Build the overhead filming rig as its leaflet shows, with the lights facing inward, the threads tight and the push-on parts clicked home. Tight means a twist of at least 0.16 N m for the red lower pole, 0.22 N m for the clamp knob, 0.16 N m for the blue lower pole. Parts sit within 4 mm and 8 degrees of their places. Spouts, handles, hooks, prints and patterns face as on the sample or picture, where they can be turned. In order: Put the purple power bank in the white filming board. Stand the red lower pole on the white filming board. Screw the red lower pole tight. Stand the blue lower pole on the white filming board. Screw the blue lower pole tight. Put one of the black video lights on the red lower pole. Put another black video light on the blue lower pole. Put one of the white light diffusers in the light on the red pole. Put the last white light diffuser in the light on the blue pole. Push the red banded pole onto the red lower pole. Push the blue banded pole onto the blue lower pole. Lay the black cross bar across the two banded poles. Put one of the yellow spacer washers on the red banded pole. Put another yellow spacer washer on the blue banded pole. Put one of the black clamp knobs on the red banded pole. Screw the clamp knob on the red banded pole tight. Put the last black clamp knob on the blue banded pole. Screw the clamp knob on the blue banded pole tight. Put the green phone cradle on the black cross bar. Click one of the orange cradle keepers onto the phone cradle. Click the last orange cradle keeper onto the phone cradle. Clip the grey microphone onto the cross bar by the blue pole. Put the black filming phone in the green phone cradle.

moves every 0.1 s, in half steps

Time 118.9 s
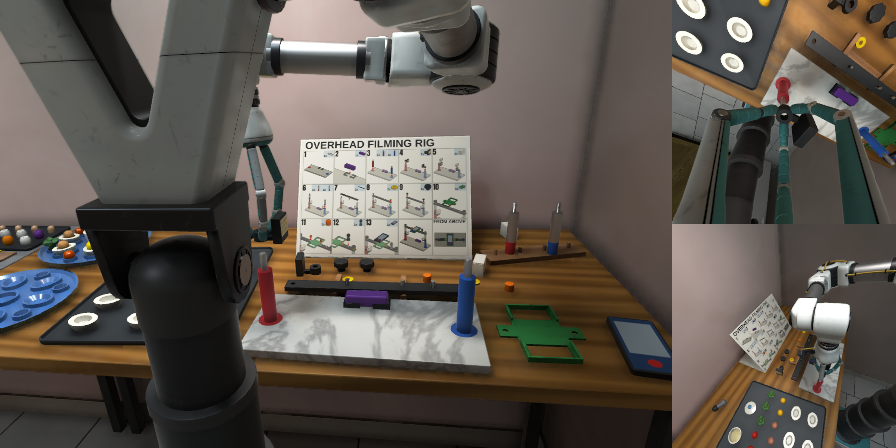C521 R466566424506599488599492486021t500483699i515508699m486508699e549501435

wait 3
R497498498
hold
R497500498
hold
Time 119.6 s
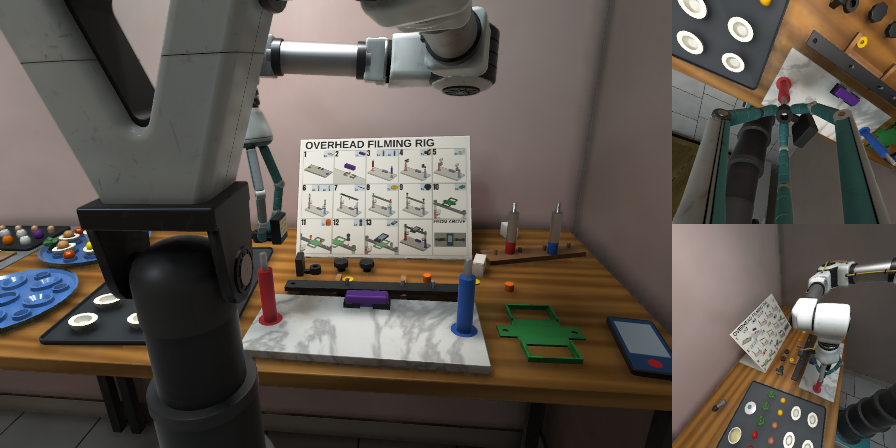C521 R465566424505599488599493486021t500483699i515508699m486508699e549501435

hold
hold
R497508498502500501500
R498516496502500504500
R499526494
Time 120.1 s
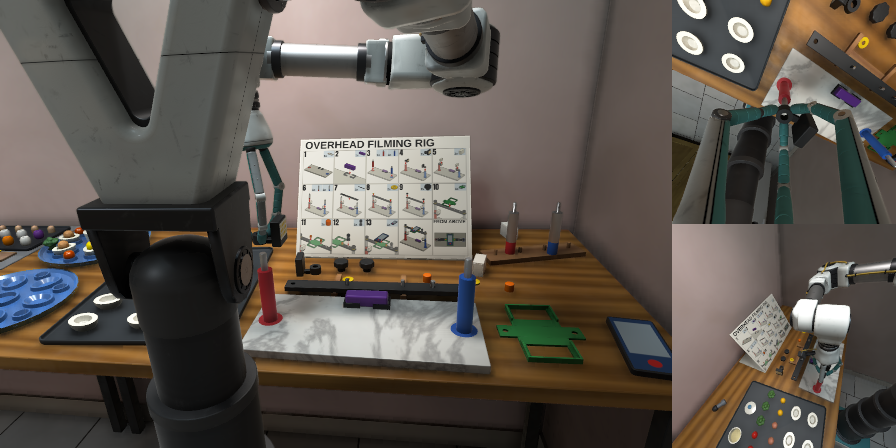C521 R465568424505599488599494486021t500483699i515508699m486508699e550502434

R501528496502500504500
R500528497
R500522497i488492496m507496498
R497512498
